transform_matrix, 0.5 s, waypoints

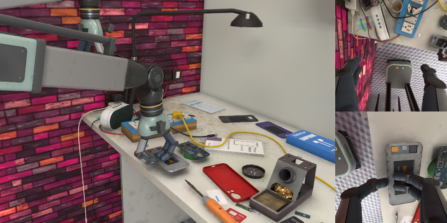R 653 -114 21, 12 -2 -99, 98 -15 12, 8, tips 0 -14 129, 12 11 131, -12 11 131. L 635 173 239, 0 0 -100, 0 -100 0, 126, tips 0 75 145, 12 -74 147, -12 -74 147. Camera 148 -692 440, 64 69 -34, 73 -68 1
right matrix: 0.155 0.980 0.122 0.653 0.988 -0.154 -0.020 -0.114 -0.001 0.124 -0.992 0.021; gripper: 0.008; thumb: 0.000 -0.014 0.129; index: 0.012 0.011 0.131; middle: -0.012 0.011 0.131
left matrix: 1.000 0.000 -0.001 0.635 0.000 -1.000 0.000 0.173 -0.001 0.000 -1.000 0.239; gripper: 0.126; thumb: 0.000 0.075 0.145; index: 0.012 -0.074 0.147; middle: -0.012 -0.074 0.147

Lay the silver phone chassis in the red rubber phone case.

right matrix: 0.164 0.979 0.121 0.658 0.986 -0.163 -0.021 -0.127 -0.001 0.123 -0.992 0.042; gripper: 0.000; thumb: 0.000 -0.001 0.121; index: 0.012 0.000 0.124; middle: -0.012 0.000 0.124
left matrix: 1.000 0.000 0.000 0.635 0.000 -1.000 0.001 0.173 0.000 -0.001 -1.000 0.239
